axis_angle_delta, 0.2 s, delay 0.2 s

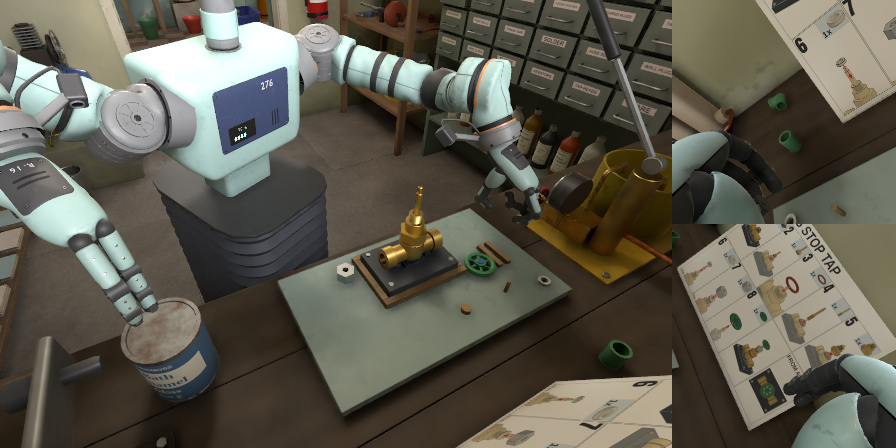R 393 -406 295, 0 0 -100, 100 0 0, 81, tips 13 -10 103, 18 89 104, 3 90 105. L 600 61 162, -2 -7 -100, -99 11 1, 20, tips 13 -16 90, 14 -61 91, 5 -37 62. Base. Camera 679 -439 533, -49 58 -66, 77 63 -2

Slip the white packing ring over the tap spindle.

right position: 0.0 0.0 0.0; rotation: -0.97 0.26 -0.02 0.1
left position: 6.0 3.5 -7.4; rotation: 0.18 -0.10 -0.98 11.6; gripper: 2.0; thumb: 0.0 -0.1 0.1; index: -0.1 -0.1 0.1; middle: 0.0 0.0 0.1
base: 0.0 0.0 0.0
